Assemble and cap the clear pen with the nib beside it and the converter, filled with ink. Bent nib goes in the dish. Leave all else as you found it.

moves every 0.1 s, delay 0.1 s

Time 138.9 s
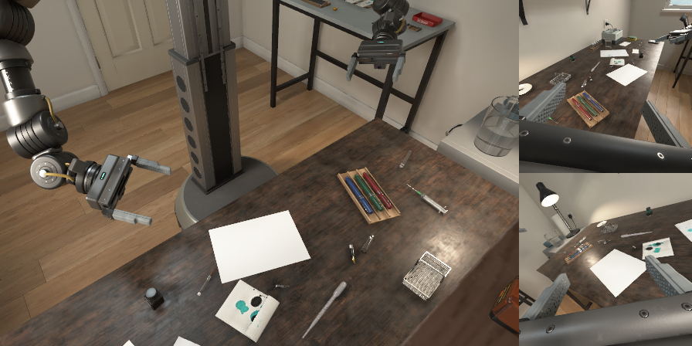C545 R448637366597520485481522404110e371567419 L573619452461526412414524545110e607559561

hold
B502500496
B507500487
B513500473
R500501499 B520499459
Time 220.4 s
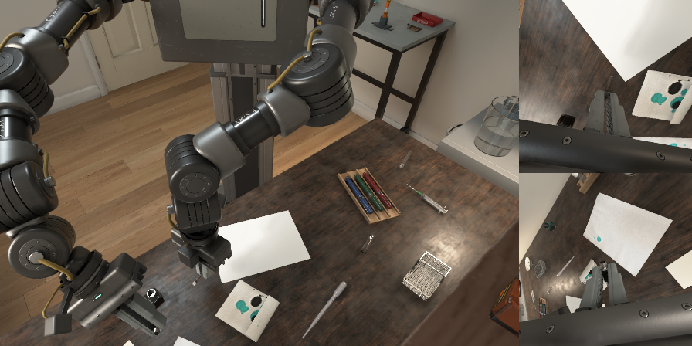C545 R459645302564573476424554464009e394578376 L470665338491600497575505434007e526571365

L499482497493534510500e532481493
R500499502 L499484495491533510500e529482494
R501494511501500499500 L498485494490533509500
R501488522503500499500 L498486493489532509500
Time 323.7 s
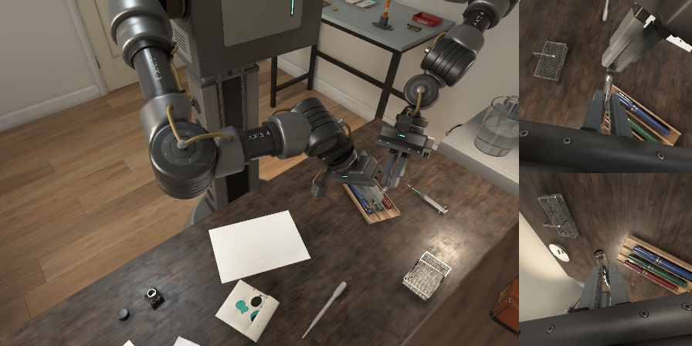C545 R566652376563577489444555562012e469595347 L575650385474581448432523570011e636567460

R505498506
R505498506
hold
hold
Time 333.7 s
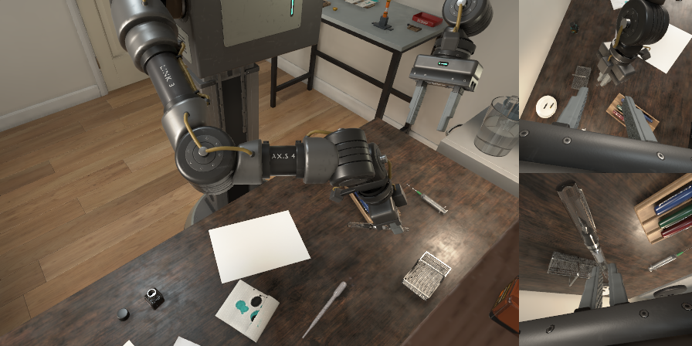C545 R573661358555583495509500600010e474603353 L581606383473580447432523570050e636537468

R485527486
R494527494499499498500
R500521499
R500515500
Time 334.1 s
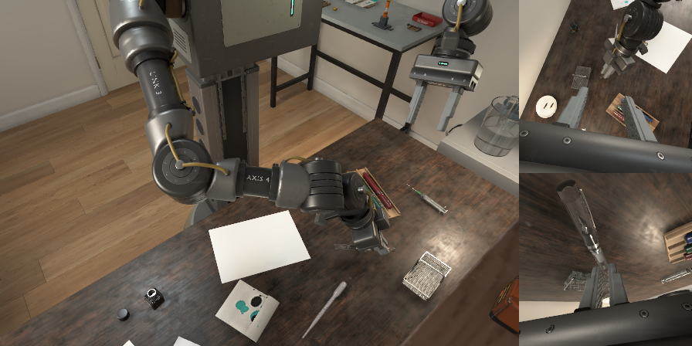C545 R570672354557582496507500600010e467608354 L581606383473580447432523570050e636537468

R500510500
R500507500
R500504500
hold
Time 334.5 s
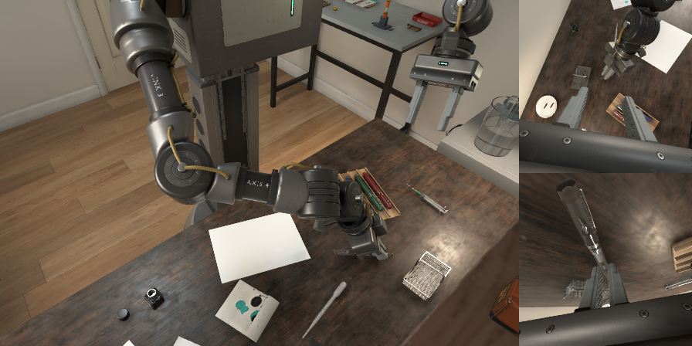C545 R570675354558582496507500600010e467610355 L581606383473580447432523570050e636537468

hold
hold
R500499500500500500516
hold
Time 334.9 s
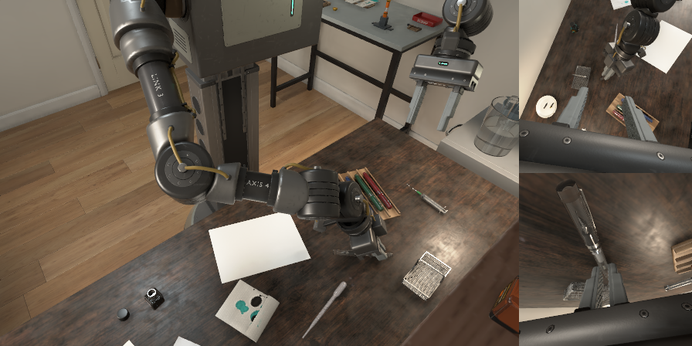C545 R570675354557582496507500600010e467610355 L581606383473580447432523570050e636537468

hold
hold
hold
hold
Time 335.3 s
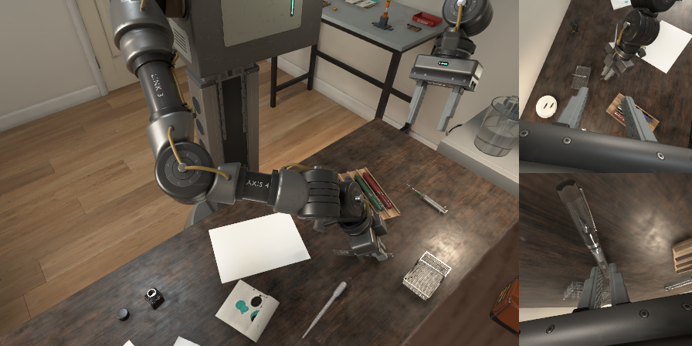C545 R570675354558582496507500600026e467610355 L581606383473580447432523570050e636537468

hold
hold
hold
hold
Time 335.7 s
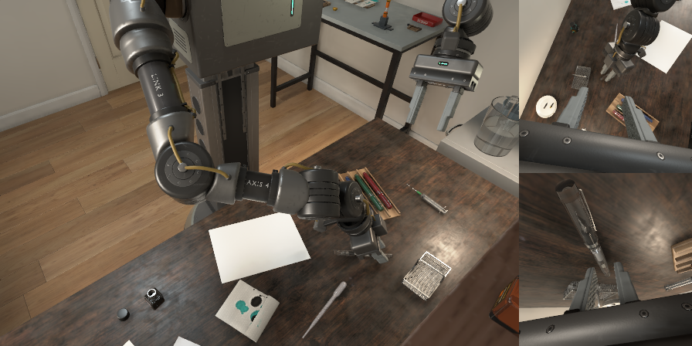C545 R570675354558582496507500600026e467610355 L581606383473580447432523570050e636537468

R497491500
R495480500
R493466500
R493458501e496479486
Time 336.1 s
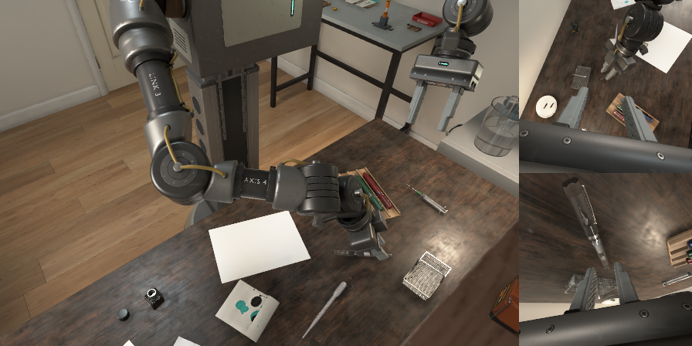C545 R568667354558582495507500600026e466607352 L581606383473580447432523570050e636537468

R496458501
R500463500
R502472500
R502479500
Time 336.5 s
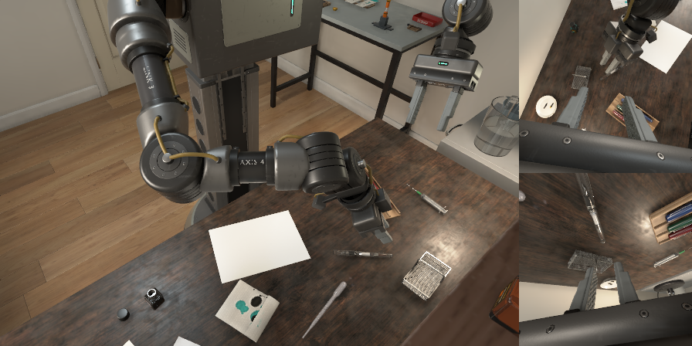C545 R567652354558582495507501600026e466599348 L581606383473580447432523570050e636537468

R502489500
R501496500
hold
hold
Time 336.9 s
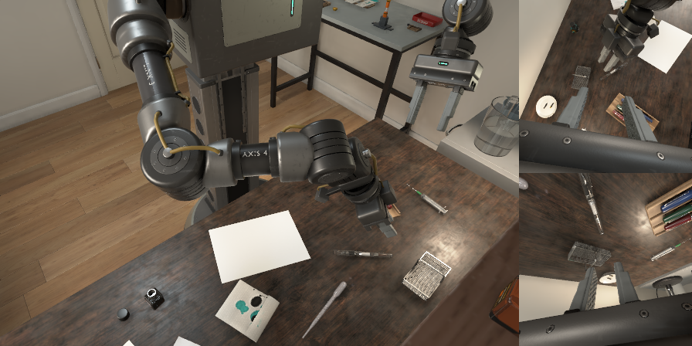C545 R568650354558582496507500600026e467598348 L581606383473580447432523570050e636537468

B500500496
B500500486
B500500470
R498500499 L498500499 B500500454
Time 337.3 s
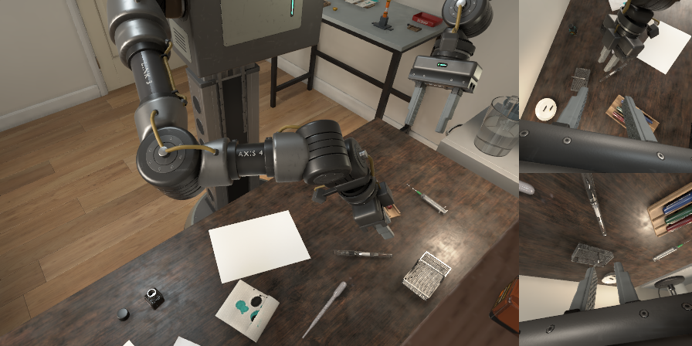C545 R563650351557582493511501599026e462598349 L577606380471580448435523573050e636537462

R497500498501501500500 L497500498 B500500442
L497500498 B500500433
B500500428
B500500426
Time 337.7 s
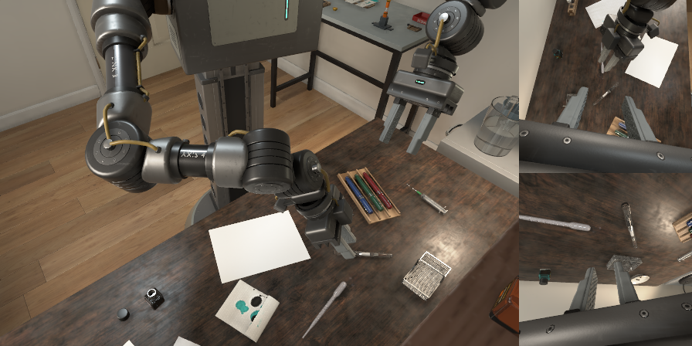C545 R537650338555582483530500595026e438598355 L556606364462580455450523583050e630537434

B500500429
B500500435
B500500446
B500500458
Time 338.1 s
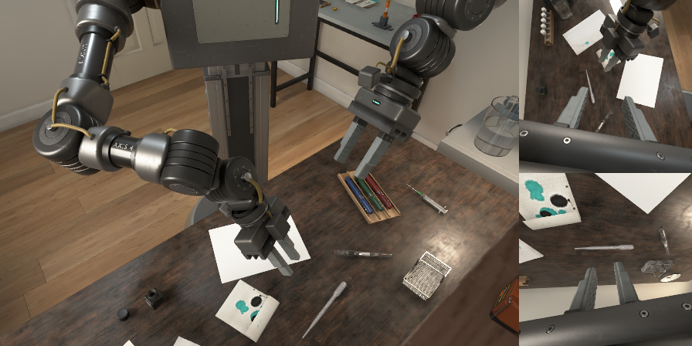C545 R509650331551582473548499588026e415598366 L533606352454581463467523591050e619537407

L502499501 B500500473
B500500488
R502500501
L502500501
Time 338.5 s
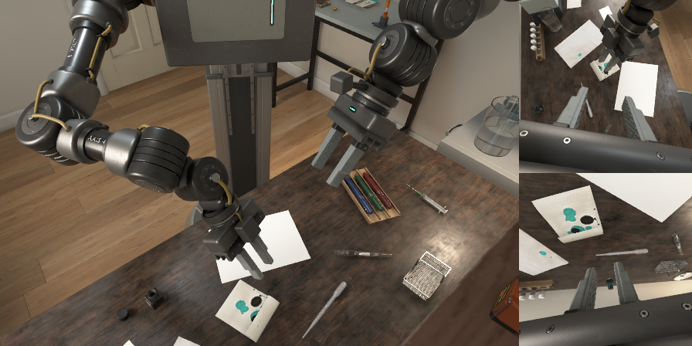C545 R502650330549582470552500585026e409598370 L527606350452581465471523593050e615537401

R501500500
hold
hold
hold
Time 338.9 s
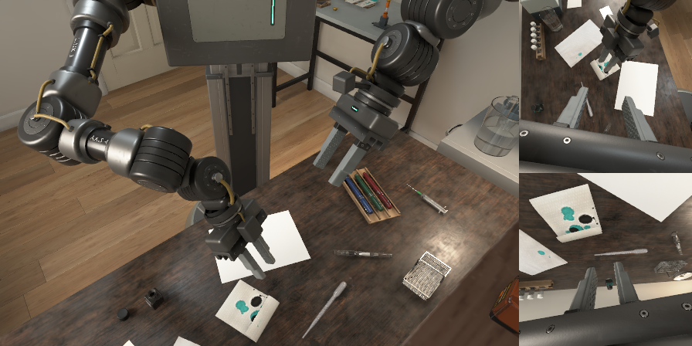C545 R502650330549582470552500585026e410598370 L527606350452580465471523593050e615537401

hold
R491500499497494503500 L490506499500499501500
R481500497493486507510 L478514497499497502500
R471500495490478511500 L465523494499494504500
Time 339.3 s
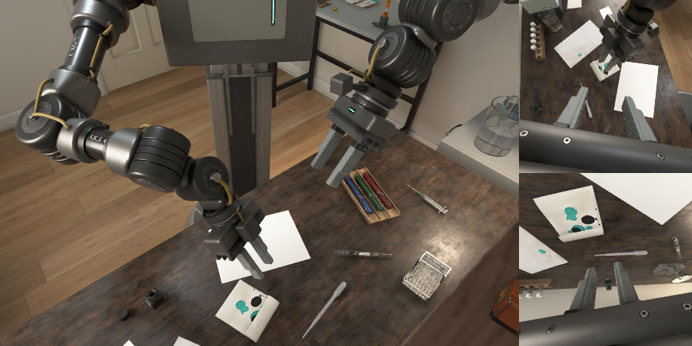C545 R499650330548583471544506589026e407596369 L524609350452580464469523592050e613539398

R466500494488472514500 L456528493498493506500
R466499495487469515500 L453531492498491508500
R469499495487468515500 L453531493498490509500e465532471
R471499496488468515500 L453530493498490509500e464534474
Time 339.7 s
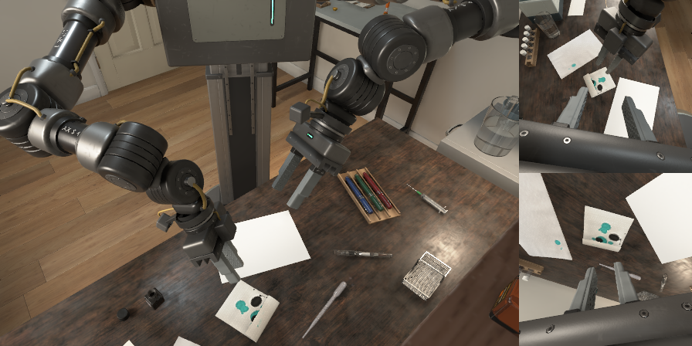C545 R486650328542587475501527596026e400589368 L505621347449574456456521587050e600550386

R473499496489468514500 L453530493497490510500e466540478
R473500496489467514500 L453531493497490511500e466545483
R474500496490466514500 L453532492498490511500e465550487
R474500496491466513500 L453531492498490511500e465553491
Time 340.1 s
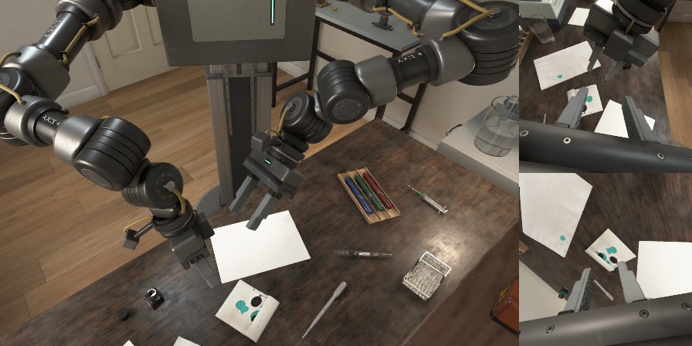C545 R475650326535591479453536580036e396581367 L486633344446565447442516580050e586567379

R475499495491466513500 L453531492498490512500e464554496
R475500496492465513500 L453532493498490512500e463553500
R476499497492465512500 L454532492498491511500e461549503
R475499497493465511500 L455534491497492510500e459546506
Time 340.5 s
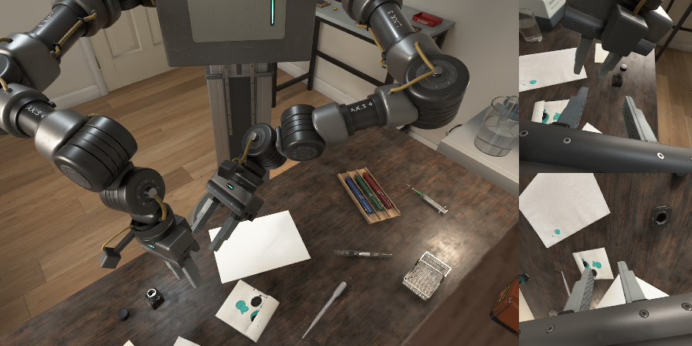C545 R465649325527595484416532544036e394574366 L467646341444556439430507571050e570588378

R475500496494465511500 L459536490497494510500e458542508
R475500496495464511500 L468538490498495508500
R476499496495464511500 L479537489499496506500
R476499496496464510500 L488531490499498504500
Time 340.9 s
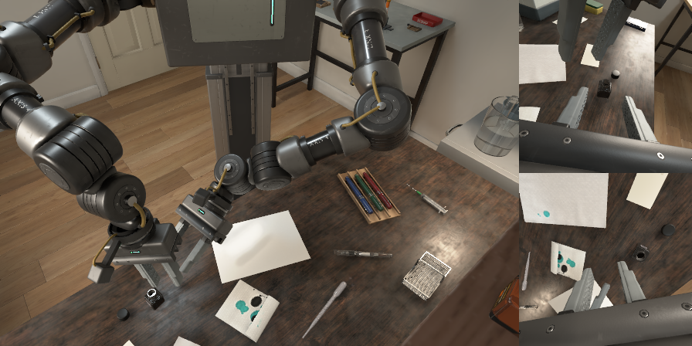C545 R454649323520597488402519495036e393568366 L453661337443548433424501565050e555603382

R476499497497464509500 L494522492
R474500496498463509500 L498512496
R473501496498464509500e501484499
R473501495499464508500
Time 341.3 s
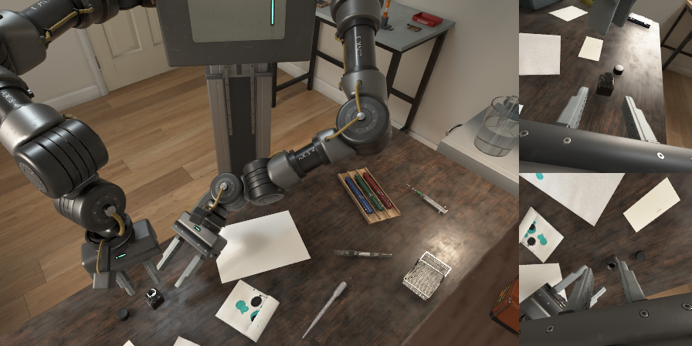C545 R444650322512599493416506447036e393563366 L452667335443547433424500565050e552607384

R472502496500463508500
R471507496501463507500 L500500500
R472512495501464507500
R480521497501467506500
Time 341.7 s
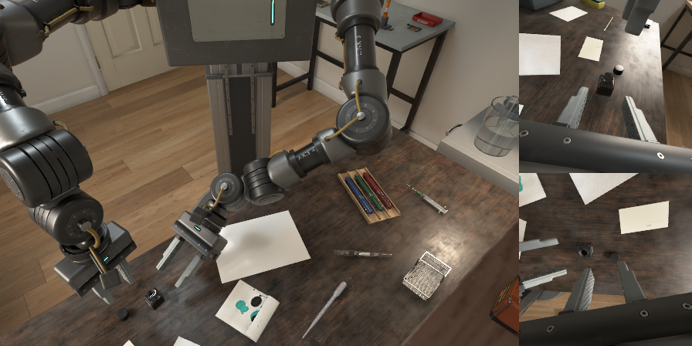C545 R432652320504600498453500412036e394559365 L452667335443547433424500565050e551606384

R490528499501472505500
R497529500501482503500
R500524500
R500513500
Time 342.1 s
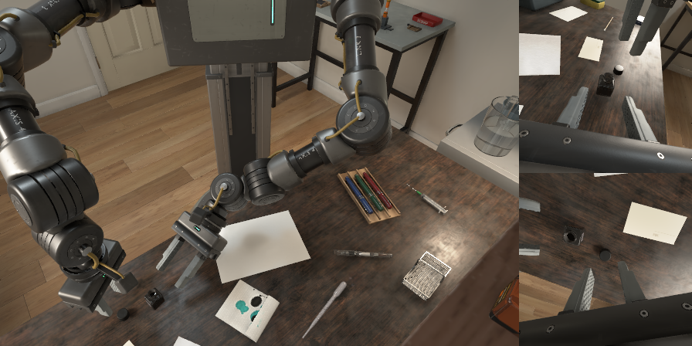C545 R430663320500600500478500402036e399564364 L452667335443547433424500565050e551606384

R500505500
hold
hold
R501509500 L496508495
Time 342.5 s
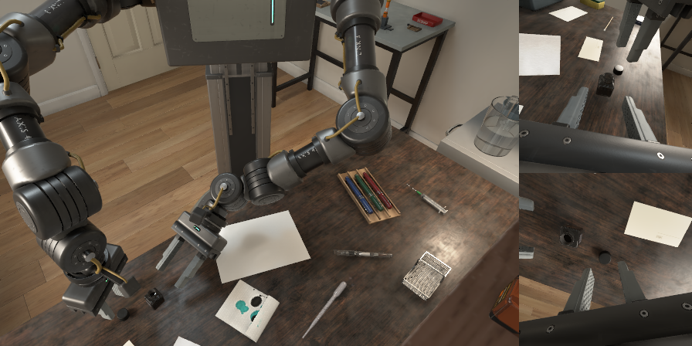C545 R430664320500600500478500402036e399565364 L452667335443547433424500565050e551606384

R502519500 L491515489
R501524500 L487517486
R500521500 L487513485
R500516500 L490508488
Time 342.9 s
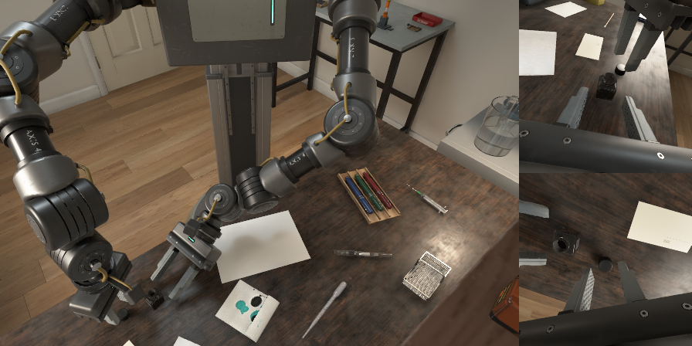C545 R430672320500600500478500403036e401571364 L447673330442547433424500565050e544609386

R500511501 L493505491
R500506500 L497503496
L499501498500499500500
L500500500
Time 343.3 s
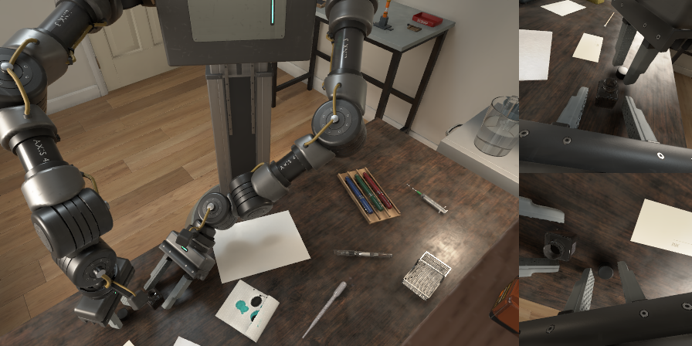C545 R430676320500600500478500403036e403573364 L445675328443547433424500565050e540610387

hold
hold
hold
R500499500500500500464 L500500500500500500460
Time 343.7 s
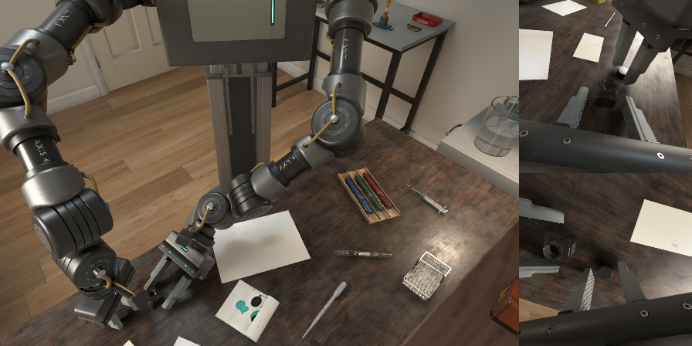C545 R430675320500600500478500403036e402573364 L445674328443547432424500564050e540610387

L500500500500500500460
L500500500500500500460
L501500500500500500467
hold
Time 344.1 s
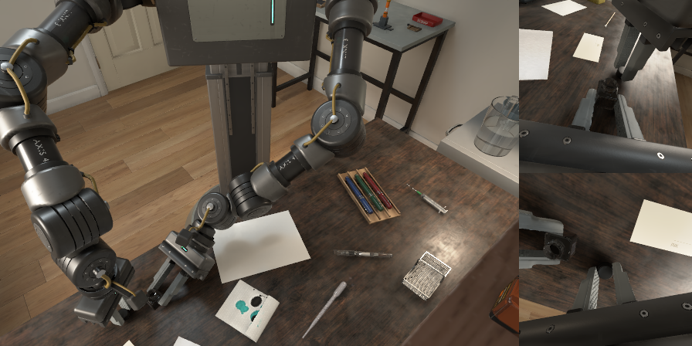C545 R430675320500600500478500403021e402573364 L445675328443547432424500564028e540610387

hold
hold
hold
R500489501
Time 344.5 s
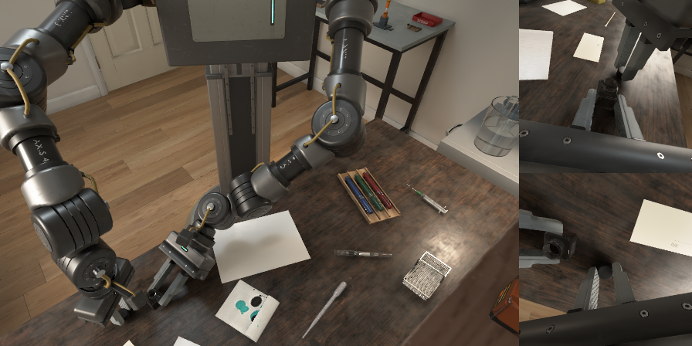C545 R430675320500600500478500403021e402573364 L445675328443547432424500565028e540610387

R501476501500499499500
R505462502502497494500
R512457507505493488500
R526462514506490481500
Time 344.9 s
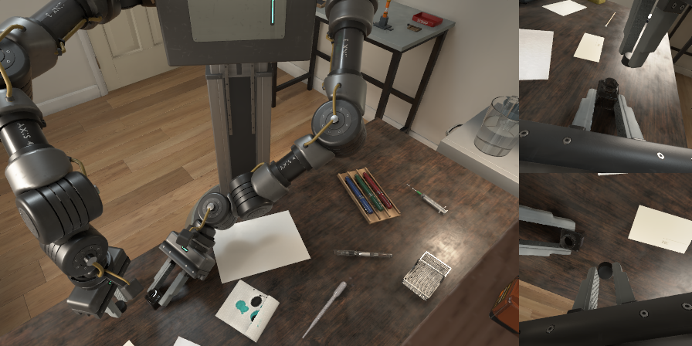C545 R432662321508600502482503402021e396565365 L445675327443547432424500564028e540610387

R536477520506489478500
R530498516505491482500
R516514509503494488500
R506519503502497494500 L500500500
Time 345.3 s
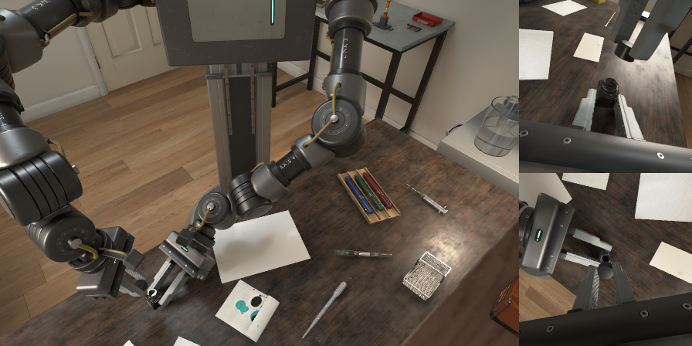C545 R443659327530595511497512401021e391566366 L445675328443547432424500564028e540610387

R501516501
R500509500
hold
hold
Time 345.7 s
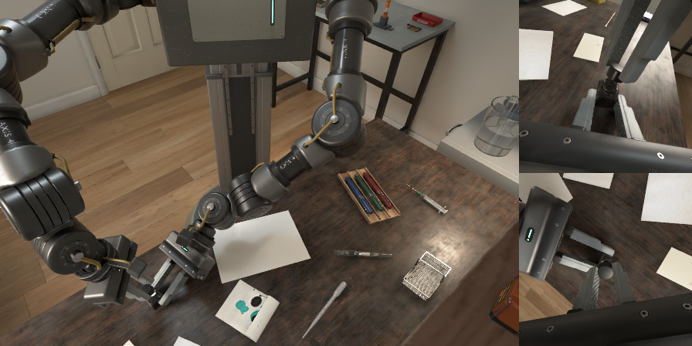C545 R443663327532594512498513401021e392569367 L445675328443547432424500564028e540610387

hold
R500502500
R500504500
R501505500
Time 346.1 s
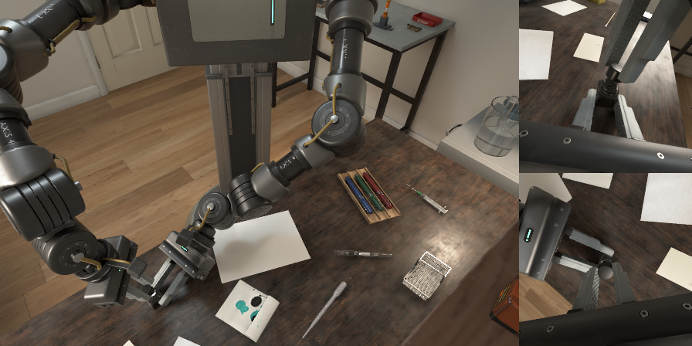C545 R443664327532594512498513401021e392570366 L445675328443547432424500564028e540610387

R501504500
R502502501
R503501501
R504500501499500500500
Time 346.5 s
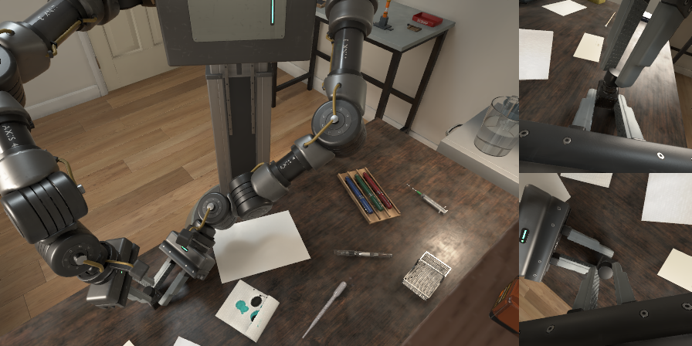C545 R444665327532594512498513401021e393571366 L445675328443547432424500564028e540610387

R504500501499500502500
R504500501497500507500
R503500502496500512500
R503500501494500514500
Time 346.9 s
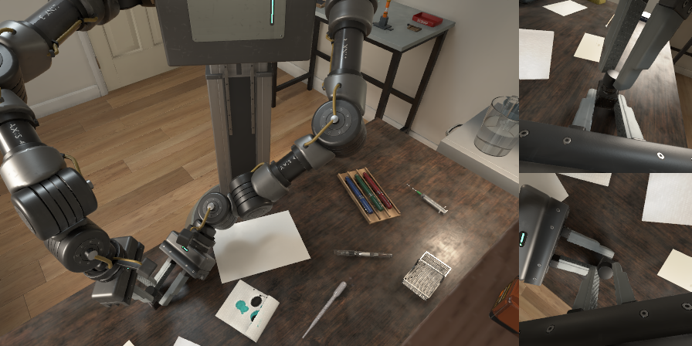C545 R445665327522597508497509400021e396569365 L446675328443547432423500564028e541611387

R502500501495500514500
R501500500495500513500
R501501500495500512500
R500501500497500508500
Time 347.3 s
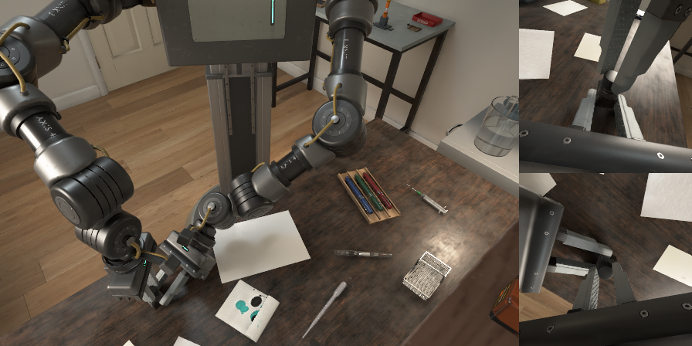C545 R445666327503600501496501400021e404566363 L446675328443547432423500564028e540611387

R499502500
hold
R498502499500500500500
R499500499
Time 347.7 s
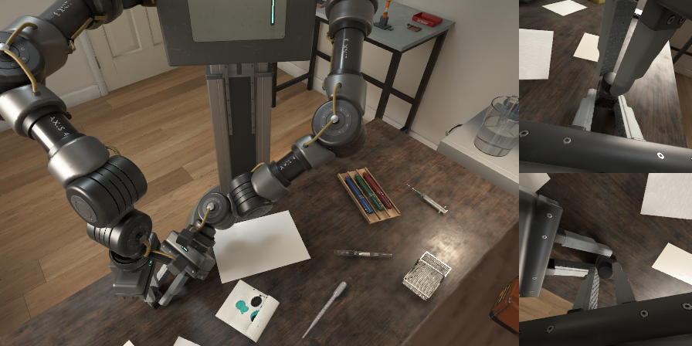C545 R445666327501600500496500400021e405567363 L445675328443547432424500564028e540610387

hold
hold
R500500500
R500501500500503500500
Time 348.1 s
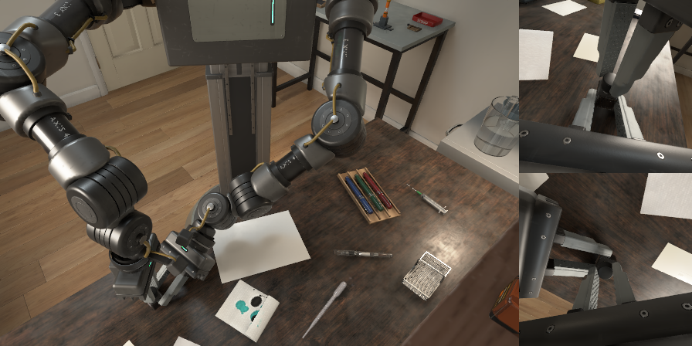C545 R445667327500600500496500400021e405567363 L445675327443547433424500564028e540610387

R500501500500522500500
R500501500500543500500
R500501500500554500500
R500501500500556500500
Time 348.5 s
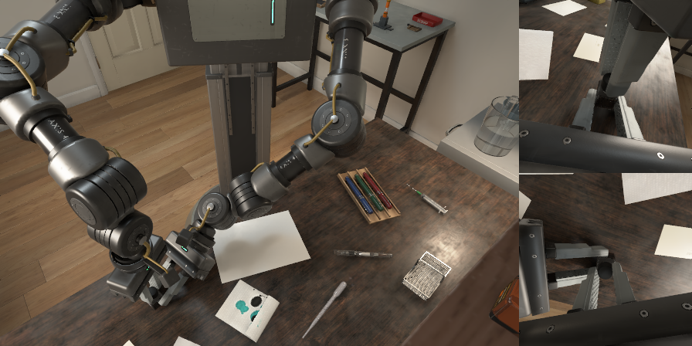C545 R445667327500600500450500414021e405570363 L445675328443547432424500564028e540610387

R500501500500557500500
R500501500500558500500
R500501500500557500500
R500501500500556499500e497504501
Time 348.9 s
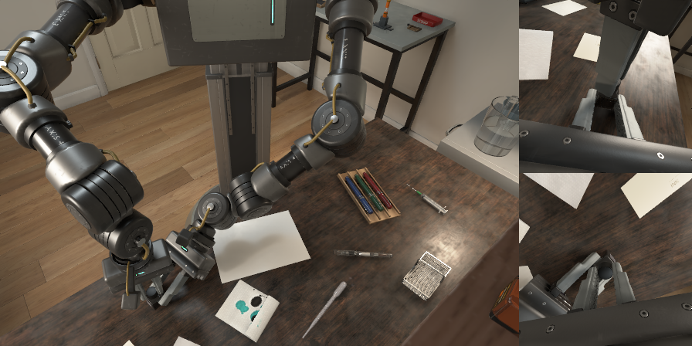C545 R445667327500600500403500476021e403575364 L445675328443547432424500564028e540610387

R500501500500557499500
R500501500500557500500e500498500
R500501500500557500500
R500501500500557500500e501498499
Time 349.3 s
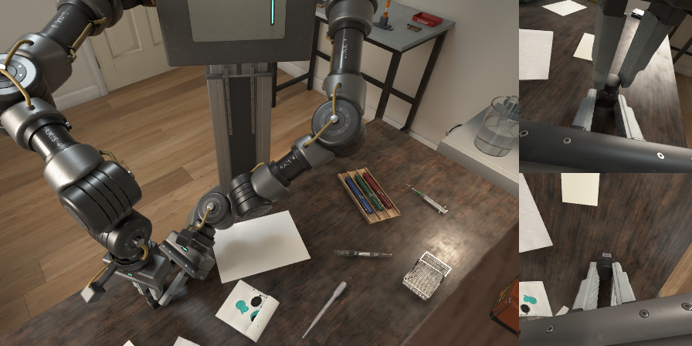C545 R445667327500600500415500553021e403575364 L445675328443547432424500564028e540610387

R500501500500557500500
R500501500500557500500e500499500
R500501500500557500500e500501500
R500501500500558500500e500499500
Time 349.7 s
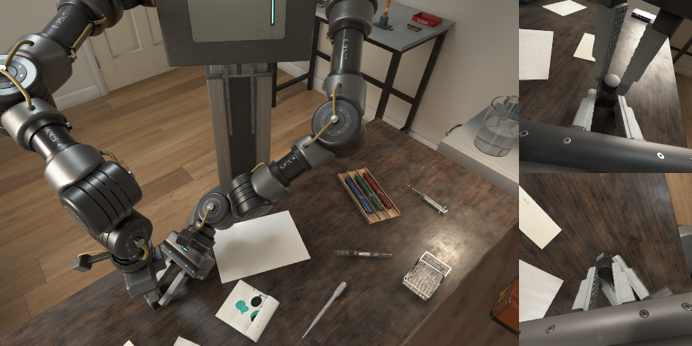C545 R445667327500600500479500598021e403575364 L445675328443547432424500564028e540611387

R500501500500557500500e500499500
R500501499500556500500e501501500
R500501499500557500500e501502500
R500501499499557500500e498502501
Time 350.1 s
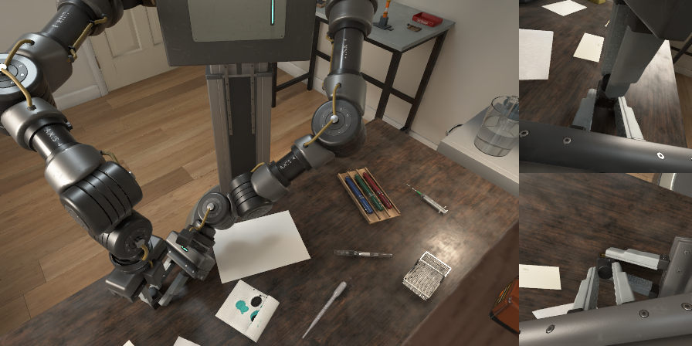C545 R445667327500600501556500583021e403576364 L445675328443547432424500564028e540610387

R500501500499557500500e500500499
R500501500500557500500
R500501500500556500500e498506502
R500501499500553500500
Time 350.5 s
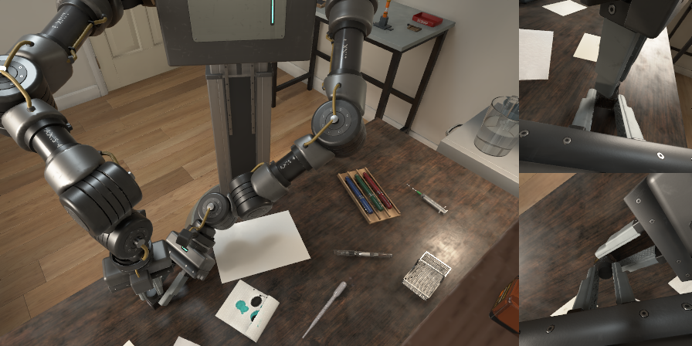C545 R445667327500600500598500518021e403577365 L445675327443547432424500564028e540611387

R500501499500535500500
R500501499500515500500
hold
hold
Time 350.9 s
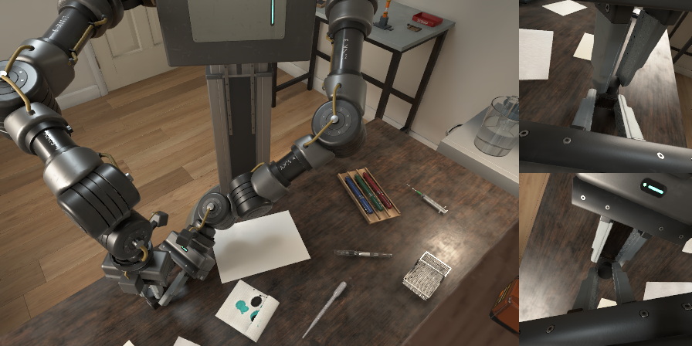C545 R445667327500600500599500487021e403579365 L445675327443547432424500564028e540611387

R500500500500500500500
hold
hold
hold
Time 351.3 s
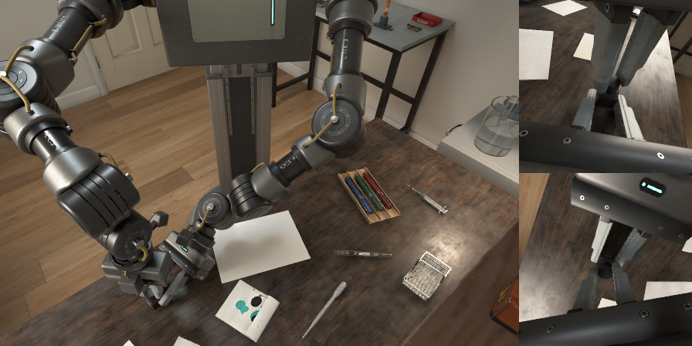C545 R445667327500600500599500487021e403579365 L445675328443547432423500564028e540611387

R500500500500500500510
R500500500500500500509
hold
hold
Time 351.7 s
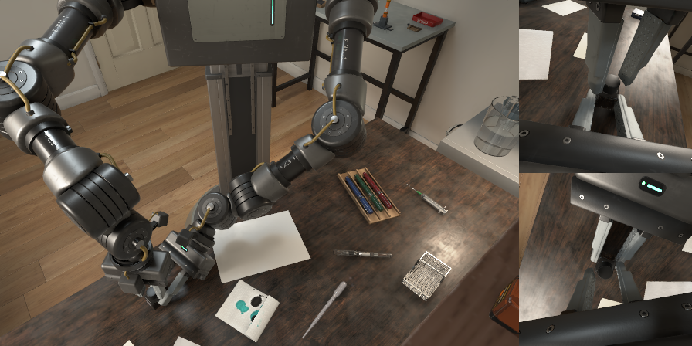C545 R445667327500600500599500486030e403579365 L445675328443547432424500564028e540611387

R500500500500498500500
R501500500499481500500e501491498
R500500500499460500500
R500500500500446500500e503483497
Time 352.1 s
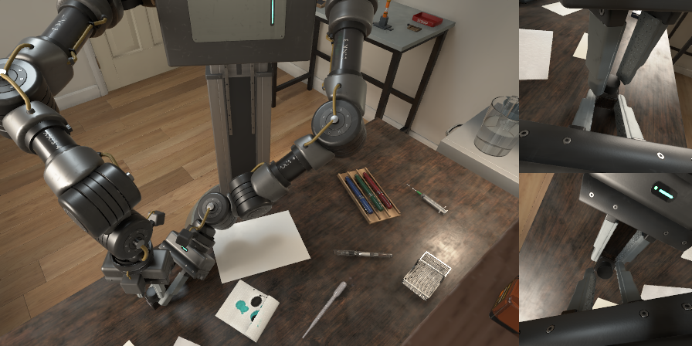C545 R445667327500600500599500513030e403576364 L445675328443547432424500564028e540610387

R500500500500443500500
R501500500500443500500
R500500500500442500500
R500500500500443500500
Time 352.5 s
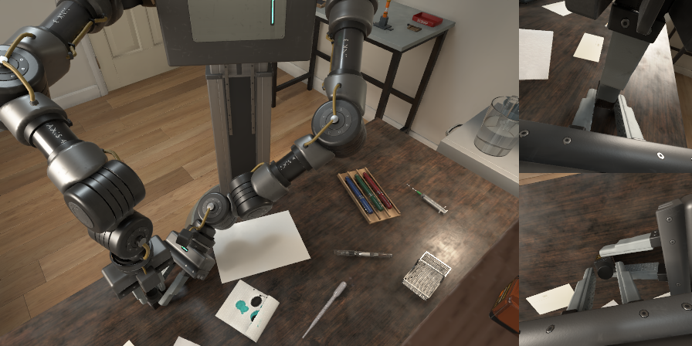C545 R445667327500600500559500580030e404571363 L445675328443547432424500564028e540611387

R500500500500443500500
R500500500500442500500
R500499500499442500500
R500500500499442500500e505485499
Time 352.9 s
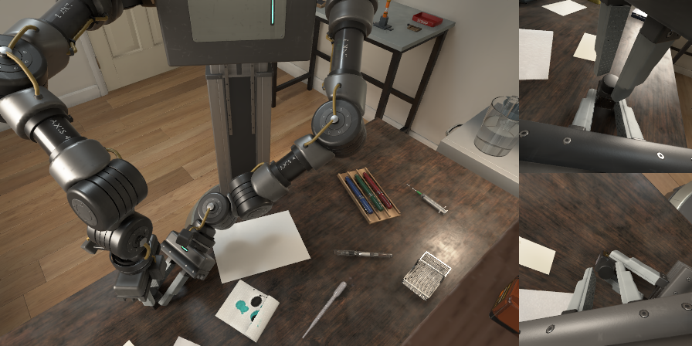C545 R445668327500600500482500598030e406566363 L445675328443547432424500564028e540611387

R500500500500443500500
R500500500500442500500
R500499500500443500500e503495498
R500499500500443500500e500500501
